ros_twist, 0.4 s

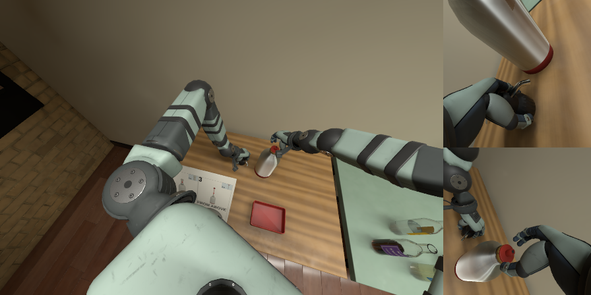R 515 82 245, 0 0 -100, 65 76 0, 47, tips 13 12 104, 20 71 105, 5 71 105, -9 34 56. L 475 203 26, -1 0 -100, -92 39 1, 48, tips 13 -13 104, 17 -73 108, 3 -76 106, -11 -72 102. Base. Head 40 58. Camera 109 46 774, 41 34 -85, 64 -77 0

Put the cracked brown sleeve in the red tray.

right_twist: {linear: {x: 0.000, y: 0.000, z: -0.003}, angular: {x: 0.00, y: 0.00, z: 0.00}}
right_gripper: {position: 0.024}
right_thumb: {thumb_x: 0.000, thumb_y: 0.011, thumb_z: 0.000}
right_index: {index_x: 0.000, index_y: -0.025, index_z: 0.000}
right_middle: {middle_x: 0.000, middle_y: -0.024, middle_z: 0.000}
right_ring: {ring_x: 0.000, ring_y: 0.000, ring_z: 0.000}
left_twist: {linear: {x: 0.000, y: 0.000, z: 0.000}, angular: {x: 0.00, y: 0.00, z: 0.00}}
left_gripper: {position: 0.078}
left_thumb: {thumb_x: 0.000, thumb_y: 0.039, thumb_z: 0.000}
left_index: {index_x: 0.000, index_y: -0.031, index_z: -0.008}
left_middle: {middle_x: 0.000, middle_y: -0.022, middle_z: -0.001}
left_ring: {ring_x: 0.000, ring_y: -0.022, ring_z: 0.000}
cmd_vel: {linear: {x: 0.000, y: 0.000}, angular: {z: 0.000}}
head: {pan: 0.00, tilt: 0.00}
